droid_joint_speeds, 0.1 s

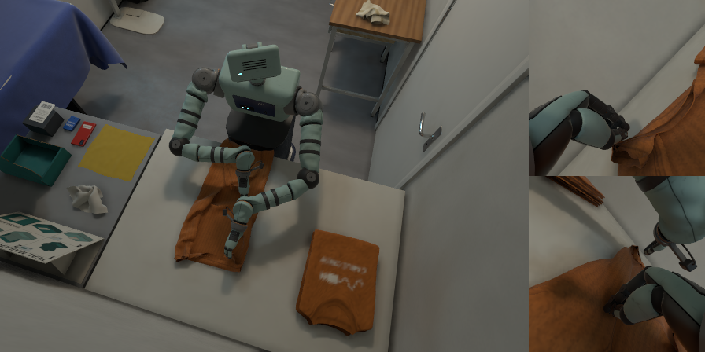R joints 79 25 -72 112 57 -113 122, 488 63 14, 19 4 -98, 96 19 19, 0, tips 10 40 102, 17 35 103, 2 40 105. L joints 79 34 -59 74 29 -66 90, 753 83 63, 48 -1 -87, -87 0 -48, 0, tips 12 -37 103, 19 -43 105, 3 -41 105. Torso joints 155. Base. Camera 936 275 1315, -40 -11 -91, -29 96 1

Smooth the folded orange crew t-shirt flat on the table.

[0.00, 0.00, 0.00, 0.00, -0.01, 0.00, 0.00, 1.00, 0.000, 0.000, 0.000, 0.000, 0.000, 0.000, 0.000, 0.000, 0.000, -0.13, 0.10, 0.04, 0.30, -0.16, -0.13, 0.14, 0.75, -0.005, 0.121, 0.005, 0.005, -0.108, 0.002, -0.010, -0.102, 0.005, 0.002, 0.000, 0.000, 0.00]
